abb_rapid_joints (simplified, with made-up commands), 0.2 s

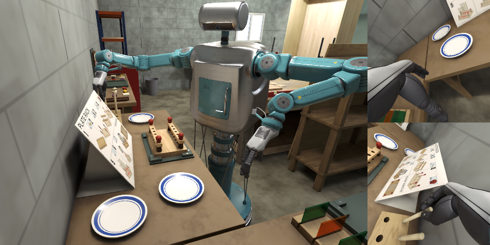R joints 67 68 -47 88 92 -69 -22, 540 -400 201, 0 0 -100, 81 59 0, 2, tips 16 38 124, 24 53 125, 6 57 125. L joints 34 94 -48 134 44 -48 61, 401 369 106, 0 0 -100, -100 0 0, 96, tips 15 12 123, 21 -106 124, 4 -106 125. Torso joints 288. Base. Camera 1000 613 516, -67 -63 -39, -69 72 1
T_ROB_R: MoveAbsJ [67.4,68.1,-46.7,88.2,91.6,-69.4,-22.4], v10, fine, tool0;
T_ROB_R: g_MoveTo 2.2;
T_ROB_R: Set_thumb [15.7,37.7,123.8];
T_ROB_R: Set_index [24.4,52.6,124.9];
T_ROB_R: Set_middle [6.4,57.2,125.0];
T_ROB_L: MoveAbsJ [34.0,94.3,-48.2,133.8,43.5,-48.1,61.0], v10, fine, tool0;
T_ROB_L: g_MoveTo 96.0;
T_ROB_L: Set_thumb [15.2,12.0,123.1];
T_ROB_L: Set_index [21.2,-105.7,124.2];
T_ROB_L: Set_middle [4.1,-106.2,125.3];
Set_torso [287.7];
Set_base [0.0,0.0,0.0];

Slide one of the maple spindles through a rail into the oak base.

T_ROB_R: MoveAbsJ [71.9,67.1,-45.8,89.7,91.2,-75.3,-18.4], v200, fine, tool0;
T_ROB_R: g_MoveTo 0.3;
T_ROB_R: Set_thumb [16.1,47.0,120.6];
T_ROB_R: Set_index [23.1,48.3,123.4];
T_ROB_R: Set_middle [6.2,52.2,123.0];
T_ROB_L: MoveAbsJ [34.0,94.3,-48.2,133.7,43.6,-48.0,61.0], v10, fine, tool0;
